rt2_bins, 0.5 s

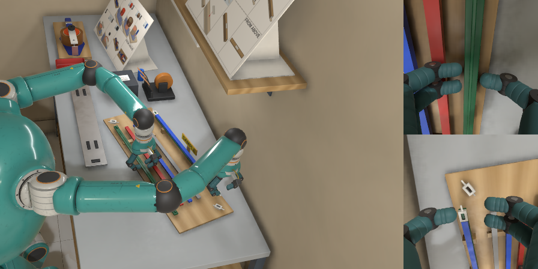R 635 -341 101, -1 1 -100, -99 13 1, 31, tips 0 -25 129, 12 23 131, -12 23 131. L 490 -54 18, 6 0 -100, -100 3 -6, 20, tips 0 19 129, 12 -18 131, -12 -18 131. Base. Camera -171 -1181 1310, 48 60 -64, 84 -53 13

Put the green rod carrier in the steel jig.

0 128 128 128 128 128 128 192 128 128 128 128 128 128 128 128 128 128 128 128 128 128 128 239 128 123 128 128 134 128 128 134 128 128 128 128
